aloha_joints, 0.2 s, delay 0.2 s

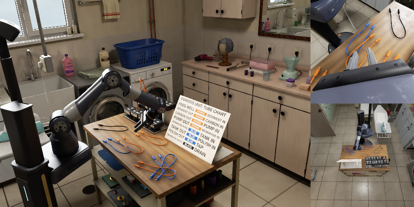R joints 43 60 63 20 100 7, 420 -234 132, -25 69 -68, 84 51 20, 28. Torso joints 531. Base. Camera -859 -1200 935, 78 50 -37, 51 -86 -6
[0.750, 1.055, 1.093, 0.344, 1.743, 0.116, 0.26, 0.531, 0.000, 0.000, 0.000]

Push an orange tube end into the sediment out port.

[0.731, 1.117, 1.095, 0.588, 1.562, 0.518, 0.26, 0.531, 0.000, 0.000, 0.000]
